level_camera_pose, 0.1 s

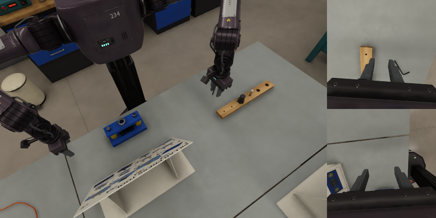R -479 733 279, 0 100 0, -50 0 86, 60. L 184 709 524, 0 100 0, -50 0 87, 32. Base. Camera 856, -7 85 53, 100 9 0
R380683320500600500450500586060 L546677381500600500450500587032 B500500500

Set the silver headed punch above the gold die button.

L559679384501600500450500587032
